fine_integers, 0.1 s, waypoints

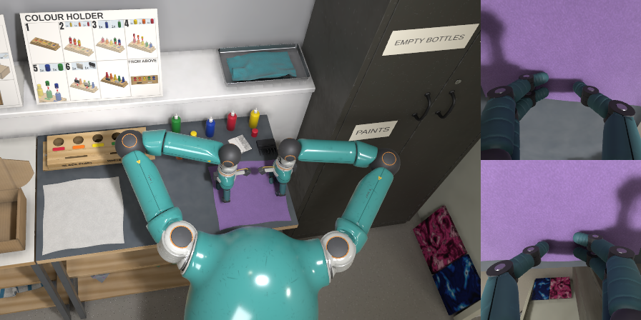R 413 -87 17, 2 1 -100, 97 22 2, 33, tips 0 -25 145, 12 24 147, -12 25 147. L 374 100 17, 1 1 -100, -98 -21 -2, 33, tips 0 25 145, 12 -25 147, -12 -24 147. Base. Camera -498 188 1526, 55 -8 -83, 2 -99 11
41308,-8735,1748,19556,24516,303,3274,0,-2527,14531,1151,2442,14677,-1152,2471,14692,37365,9959,1746,-24359,19580,-80,3274,0,2537,14543,1152,-2466,14698,-1152,-2429,14695,0,0,0

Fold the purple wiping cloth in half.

41336,-8735,1574,19519,24451,353,3298,0,-2599,14544,1152,2455,14671,-1152,2407,14686,37390,9971,1472,-24324,19528,-90,3284,0,2528,14567,1152,-2418,14691,-1151,-2358,14712,-45,-9,1
